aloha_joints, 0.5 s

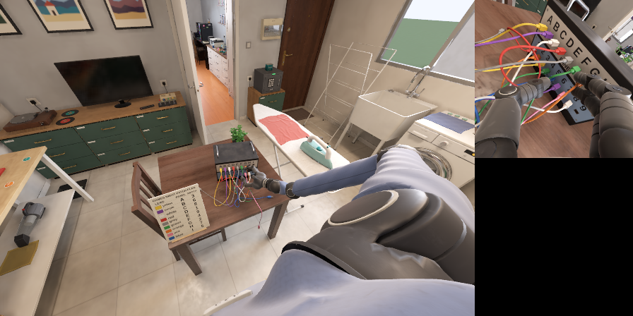R joints 24 71 -78 101 29 -13 126, 715 -487 874, 89 20 -41, 39 -79 47, 41, tips 0 -18 176, 15 46 178, -15 45 177. Torso joints 918. Base. Camera 124 -55 1738, 61 -39 -69, -54 -84 0
[0.421, 1.235, -1.369, 1.768, 0.514, -0.233, 2.192, 0.27, 0.000, -0.018, 0.176, 0.015, 0.046, 0.178, -0.015, 0.045, 0.177, 0.918, 0.000, 0.000, 0.000]

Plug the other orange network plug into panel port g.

[0.430, 1.231, -1.361, 1.755, 0.496, -0.228, 2.201, 0.30, 0.000, -0.018, 0.177, 0.015, 0.048, 0.178, -0.015, 0.055, 0.180, 0.918, 0.000, 0.000, 0.000]
